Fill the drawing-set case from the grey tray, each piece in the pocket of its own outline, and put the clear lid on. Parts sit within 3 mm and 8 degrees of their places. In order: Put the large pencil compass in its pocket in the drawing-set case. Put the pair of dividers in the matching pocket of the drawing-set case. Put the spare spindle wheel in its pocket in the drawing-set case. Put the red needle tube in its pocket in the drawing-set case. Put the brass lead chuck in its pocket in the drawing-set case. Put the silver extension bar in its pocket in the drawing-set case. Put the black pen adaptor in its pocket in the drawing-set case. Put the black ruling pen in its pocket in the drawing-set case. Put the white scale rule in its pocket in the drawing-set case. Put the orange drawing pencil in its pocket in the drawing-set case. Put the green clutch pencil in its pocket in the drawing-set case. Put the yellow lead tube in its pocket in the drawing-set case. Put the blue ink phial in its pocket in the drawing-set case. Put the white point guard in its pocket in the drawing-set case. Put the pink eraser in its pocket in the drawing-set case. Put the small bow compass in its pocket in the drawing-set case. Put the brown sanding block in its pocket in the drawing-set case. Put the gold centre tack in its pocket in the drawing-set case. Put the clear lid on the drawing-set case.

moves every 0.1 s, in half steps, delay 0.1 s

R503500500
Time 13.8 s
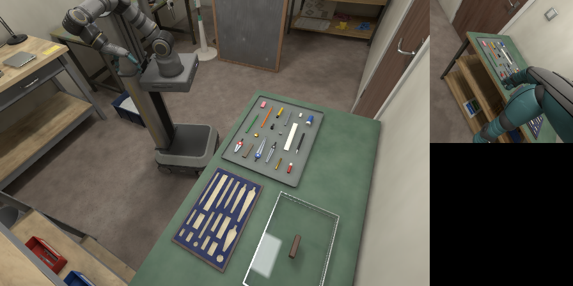C552 R400619444500600500598500483081t513490603i518589604m503590605e384582522

R503494500
R503480500e500482500
R501462498e500464500
R503448500e500448500
R503450500e500446500
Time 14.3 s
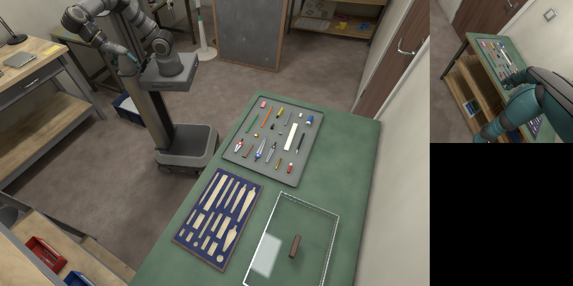C552 R400616444500600500598500483081t513490603i518589604m503590605e384580522

R503462500e499458502
hold
hold
hold
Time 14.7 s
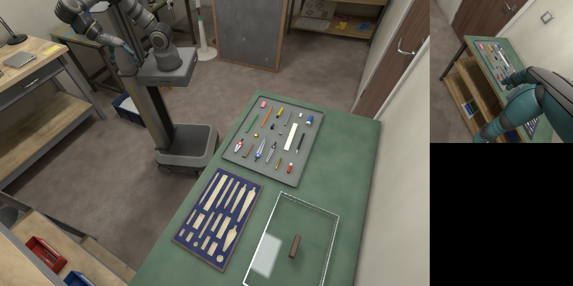C552 R400609444500600500598500483081t513490603i518589604m503590605e384572522

hold
hold
B501499499
B504494496
B509485491
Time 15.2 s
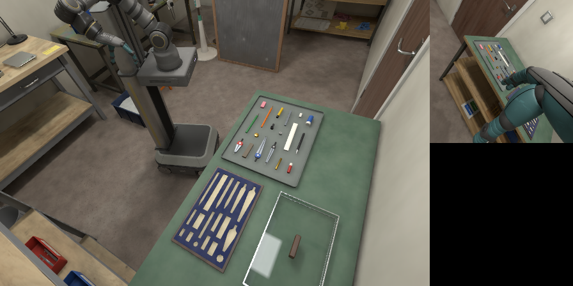C552 R400609444500600500598500483081t513490603i518589604m503590605e384572522

B515475485
B520466479
B525458475
B529450470
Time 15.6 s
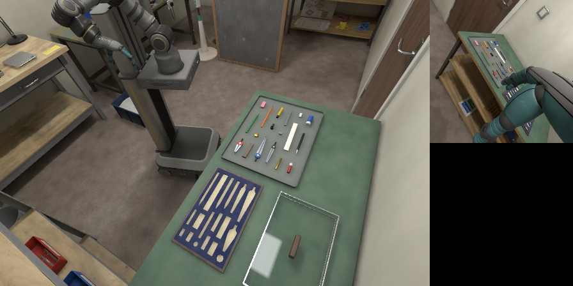C552 R400609435500600500598500479081t513490603i518589604m503590605e388572513

B532444467
B534440464
B536437462
B537435461
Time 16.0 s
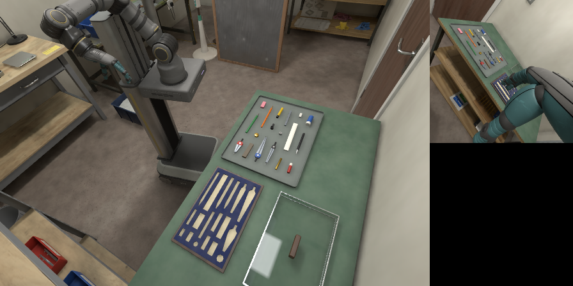C552 R400609412500600500596500470081t513490603i518589604m503590605e394572492

B537435461
B536437462
B534440463
B532444466
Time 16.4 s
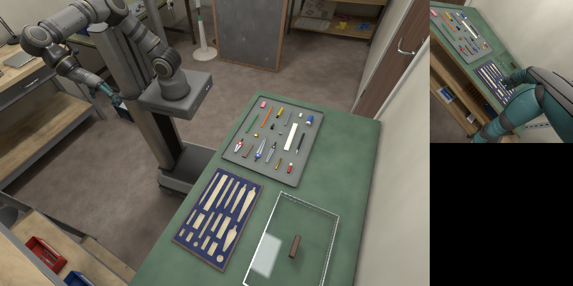C552 R397609385500600500592500460081t513490603i518589604m503590605e400572465

B529450470
B525458474
B520466479
B515475484
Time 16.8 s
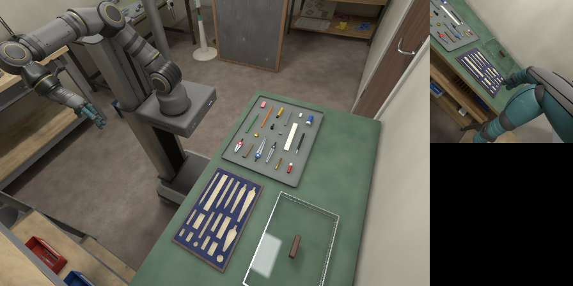C552 R392609364500600500588500453081t513490603i518589604m503590605e402572443

B509484490
hold
hold
hold
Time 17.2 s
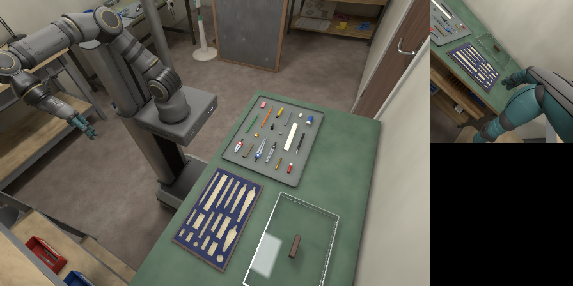C552 R390609356500600500586500450081t513490603i518589604m503590605e402572436

hold
hold
hold
hold
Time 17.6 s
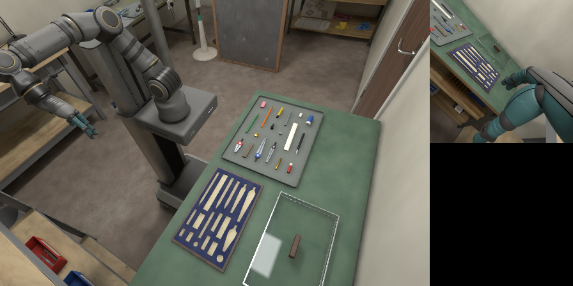C552 R390609357500600500586500450081t513490603i518589604m503590605e402572436

R513506492500506500500t500503501i500497501m500497500
R532514482500516500500t500509501i500491501m500491500
R563526465500532500500t500512501i500489501m500488500
R592540450500546500500t500512500i500489500m500488500
R613552439500558500500t500511500i500490500m500488500
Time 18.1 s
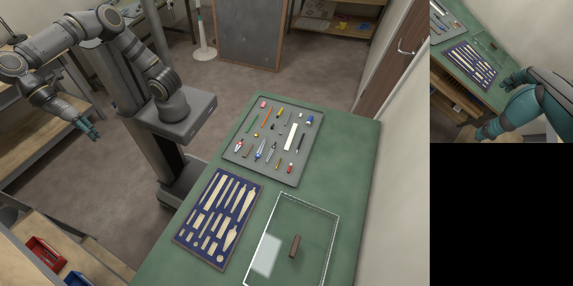C552 R394611355500600500582500443070t513498605i518580606m503581605e405571437

R624560434500564500500t500511500i500489500m500488500
R627562435500568500500t500511500i500489500m500489500
R628562440500568500500t500505500i500496500m500495500
R628562444498568499500t500503500i500496500m500496500
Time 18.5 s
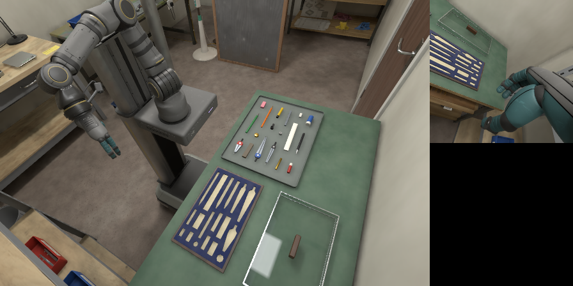C552 R414620344500600501557501418043t513511605i518567606m503567605e417566439

R626562450498568499500t500499500m500499500
R624560457497570501500t500507499i500493499m500497499
R624560464497570501500t500501500i500499500m500499500
R623560472498568499500t500505499i500497499m500498499
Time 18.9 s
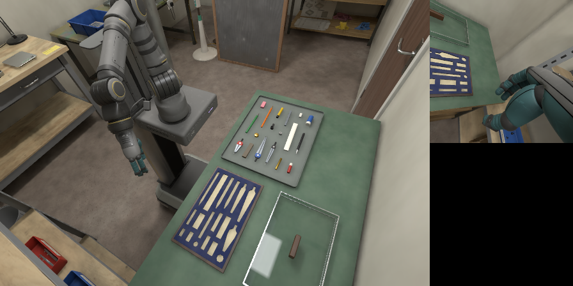C552 R432629336500600501525501403037t513514605i518563606m503563605e427564436

R622562480498566499500t500499500i500502500m500501500
R616562491498566499500i500502500m500501500
R613560498496568499500
R610558508496570499500
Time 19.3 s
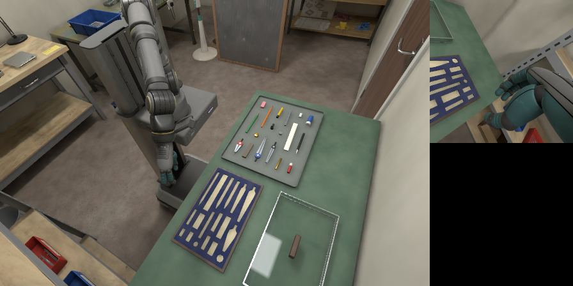C552 R455641332499600502481502402033t513517604i518562605m503563605e437563426

R608558518496570499500
R604560529498570499500
R603560539498568499500
R599562550498568499500
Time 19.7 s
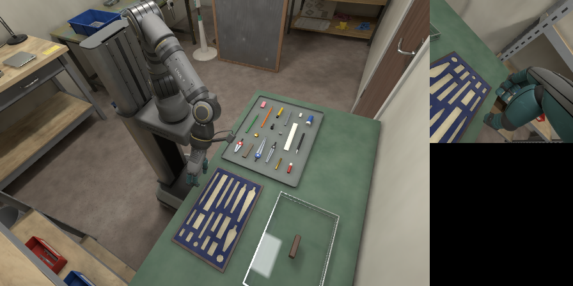C552 R473651335500600501444500417034t513516604i518562605m503563605e445565412

R595562560500568500500
R594562570500568500500
R591560577500568500500
R589560585500568500500
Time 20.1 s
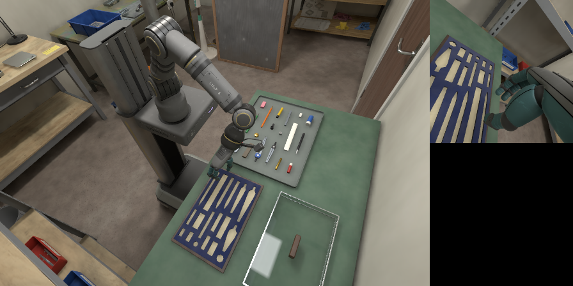C552 R490662344500600500416500446034t513516604i518562605m503563605e458573400

R586562592500568500500
R586562599501568498500
R583562606501568498500
R581560612501568498500
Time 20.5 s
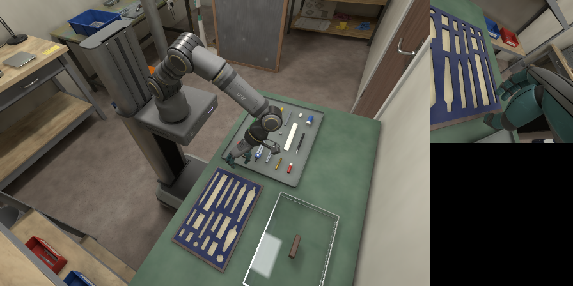C552 R505673359500600500401500484034t513516604i518562605m503563605e472583396

R578560615502568501500e582558549
R576548614502566501500e593552595
R572536609500560500500e593550631
R559530585499548497500e569548614
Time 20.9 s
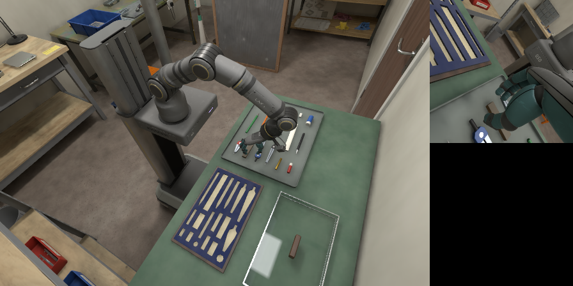C552 R516682376499600500402499519034t513516604i518562605m503563605e485594402

R543534558499532496500e546546578
R523528530e525532543
R509516512501506498500
hold
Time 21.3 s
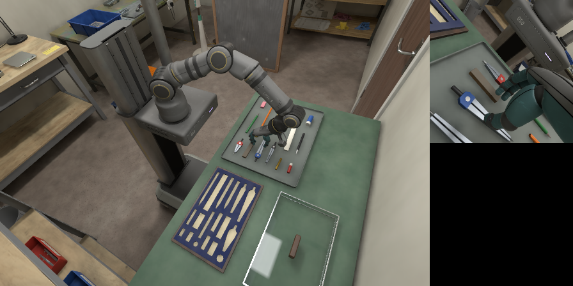C552 R526689391500600500411500545034t513516604i518562605m503563605e495601418

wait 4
R499498497
hold
hold
R501500496
R505500493
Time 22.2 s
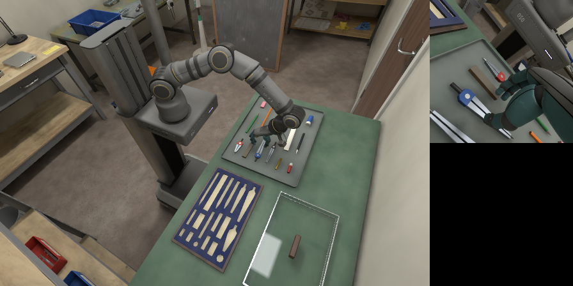C552 R527689391500600500411500545034t513516604i518562605m503563605e496602419

R505504491500502500500
R502508494
R501512496
R501512498
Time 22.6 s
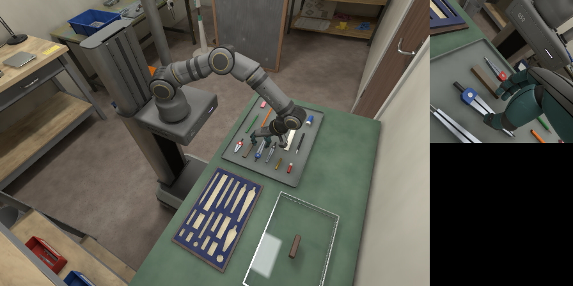C552 R527690390500600500411500546034t513516604i518562605m503563605e496603418

R501514498
R498514499
R498514499
R498512499
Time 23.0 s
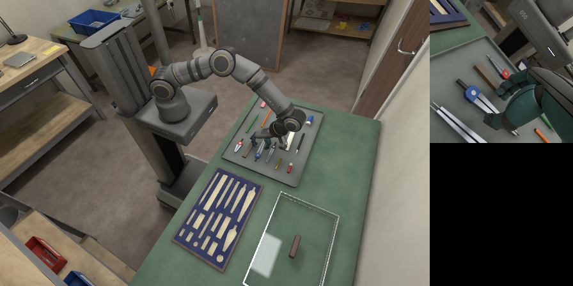C552 R528692390500600500411500546034t513516604i518562605m503563605e496605417

R498510499
R500508500
R500506500
R500506500
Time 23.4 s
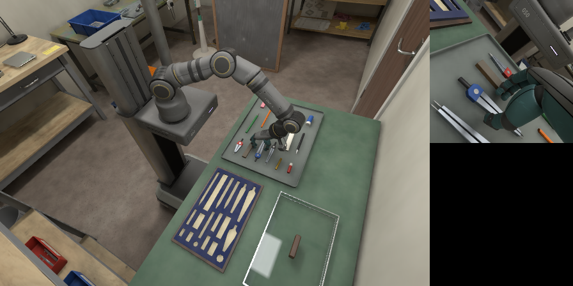C552 R527694390500600500411500546034t513516604i518562605m503563605e497606417

R499506497
R499506497
R501506498
R500504500
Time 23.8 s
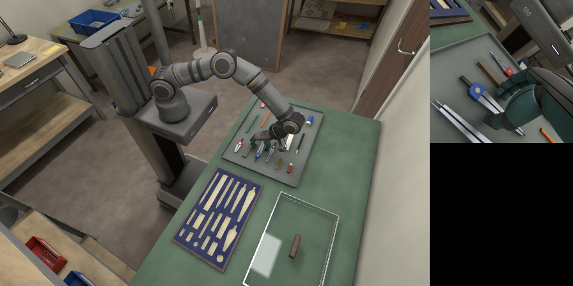C552 R527695390500600500411500546034t513516604i518562605m503563605e497607417

R500504500
R498504499
R498506499
R500500500
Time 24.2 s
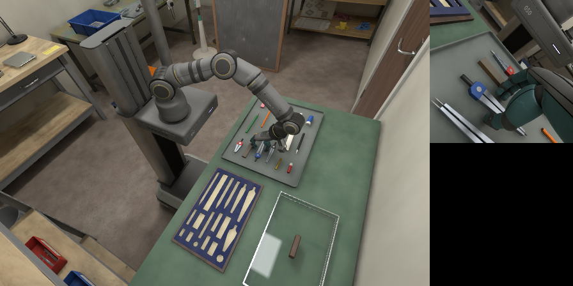C552 R527696390500600500411500546034t513516604i518562605m503563605e497607417

Rm500500501
R501498498
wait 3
R500500500
R499502502501498498500t500503500i500498500m500496500
Rt500505500i500495500m500494500
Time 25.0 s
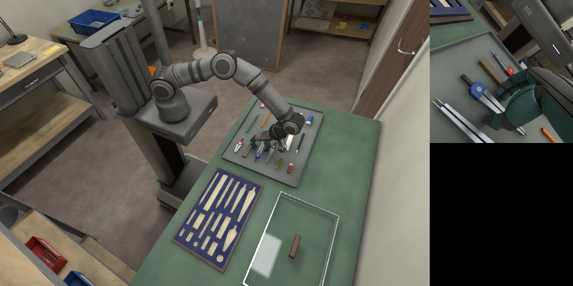C552 R528696390500600500411500546034t513516604i518562605m503563606e497607417

Rm500494500
Rt500504500i500495500m500494500
Rt500504500i500495500m500494500
Rt500504500i500495500m500495500
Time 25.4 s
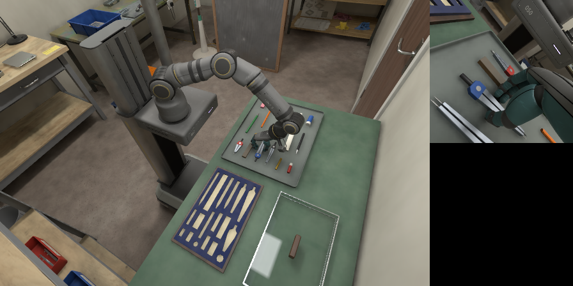C552 R528696391501600500411500545024t513521604i518558605m503556605e497607417

Rt500504500i500495500m500495500
Rt500504500i500495500m500495500
Rt500499500i500495500m500499500
Rt500502499i500499499m500499499
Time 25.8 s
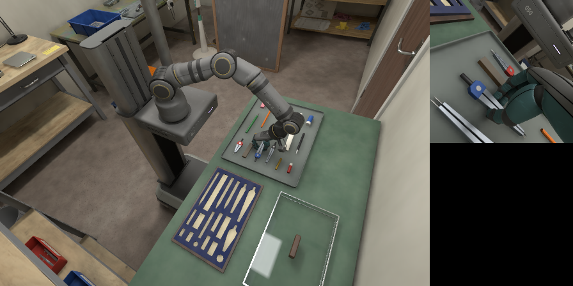C552 R527696391501600500411500545016t513523605i518552606m503551606e497607417

Rt500507498i500497498m500498498
Rt501509498
hold
Rm500497500
Ri500496499
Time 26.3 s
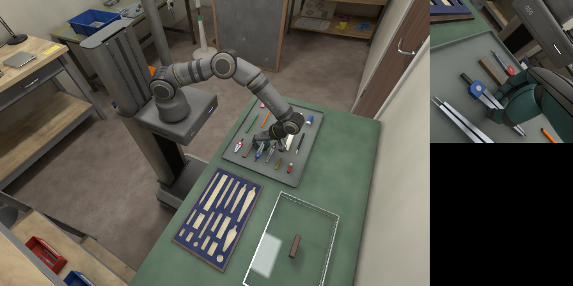C552 R528696391501600500411501545015t513524604i518552605m503551605e497607417

Rm500497499
hold
hold
R498492499499500502500
R498482499499498502500
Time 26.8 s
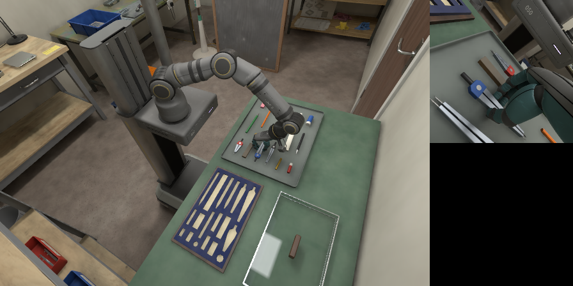C552 R528696391501600500411500545014t513524604i518552605m503550605e497607417

R493470495499492502500
R486460491500484500500
R474454482500468500500
R463454474500452500500
